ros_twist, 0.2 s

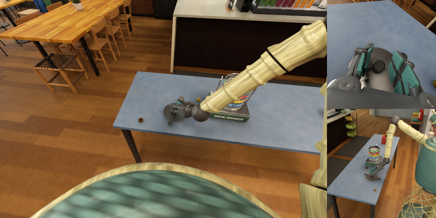R 678 59 67, 58 57 -58, 70 -72 -1, 46. Base. Camera 126 16 701, 62 13 -77, 21 -98 0

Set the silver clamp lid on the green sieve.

twist: {linear: {x: 0.007, y: 0.007, z: -0.058}, angular: {x: 0.00, y: 0.00, z: 0.00}}
gripper: {position: 0.046}
cmd_vel: {linear: {x: 0.000, y: 0.000}, angular: {z: 0.00}}
